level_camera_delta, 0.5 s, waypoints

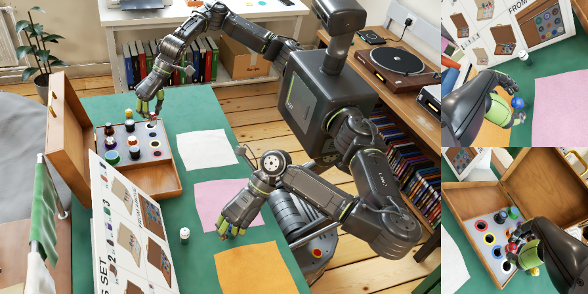R -164 744 913, 1 100 -2, -71 0 -71, 16, tips 15 31 124, 24 63 126, 6 62 125, -10 43 56, -22 41 51. L 94 809 538, -1 100 0, 74 0 67, 44, tips 15 -17 124, 24 -76 126, 7 -76 126, -10 -40 66, -22 -39 59. Base. Camera 1635, 5 69 72, 100 -8 0

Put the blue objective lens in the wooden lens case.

R521511413499486499486t501513496i498491497m500496498r500500500l501499501 L500500500500500500499t500500500i500500500m500500500r500500500l500500500 B500500500
